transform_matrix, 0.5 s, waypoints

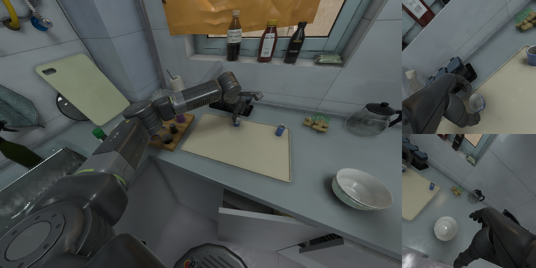R 444 -256 1054, 0 0 -100, 100 0 0, 96, tips 15 -12 123, 21 106 124, 4 106 125, -13 107 122, -28 104 102. L 673 195 864, 0 0 -100, -100 0 0, 60, tips 15 -9 125, 24 -84 125, 7 -84 125, -10 -40 66, -22 -39 59. Base. Head 32 37. Camera 146 45 1273, 58 42 -70, 52 -85 -8
right matrix: 0.001 1.000 -0.002 0.444 1.000 -0.001 0.001 -0.256 0.001 -0.002 -1.000 1.054; gripper: 0.096; thumb: 0.015 -0.012 0.123; index: 0.021 0.106 0.124; middle: 0.004 0.106 0.125; ring: -0.013 0.107 0.122; little: -0.028 0.104 0.102
left matrix: 0.001 -1.000 0.002 0.673 -1.000 -0.001 0.001 0.195 -0.001 -0.002 -1.000 0.864; gripper: 0.060; thumb: 0.015 -0.009 0.125; index: 0.024 -0.084 0.125; middle: 0.007 -0.084 0.125; ring: -0.010 -0.040 0.066; little: -0.022 -0.039 0.059
base: 0.000 0.000 0.000
head: 0.550 0.644

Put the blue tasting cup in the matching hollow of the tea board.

right matrix: 0.001 1.000 -0.001 0.443 1.000 -0.001 0.001 -0.256 0.001 -0.001 -1.000 1.054
left matrix: 0.001 -1.000 0.002 0.673 -1.000 -0.001 0.001 0.195 -0.001 -0.002 -1.000 0.843; gripper: 0.059; thumb: 0.015 -0.011 0.125; middle: 0.006 -0.083 0.125; little: -0.021 -0.039 0.059
